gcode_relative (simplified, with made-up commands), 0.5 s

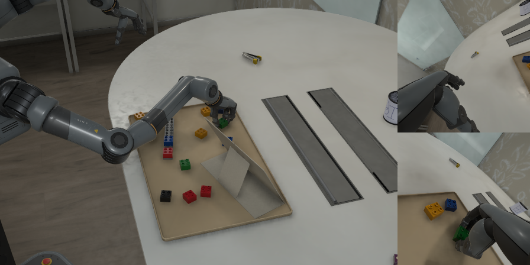R 668 -480 1085, -1 0 -100, 100 -6 -1, 25, tips 16 26 123, 25 67 125, 6 68 124, -13 40 62. L 601 -83 1312, 0 0 -100, -100 0 0, 96, tips 17 13 122, 29 -106 123, 6 -107 125, -18 -107 121. Camera -498 -1458 2225, 57 54 -62, 68 -73 0

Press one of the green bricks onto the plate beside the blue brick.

T1 G91 G1 X-6.3 Y6.5 Z21.5 A-0.3 B-0.3 C-2.3 S10.3
T1 M100 (ring) -0.1 1.0 -4.6
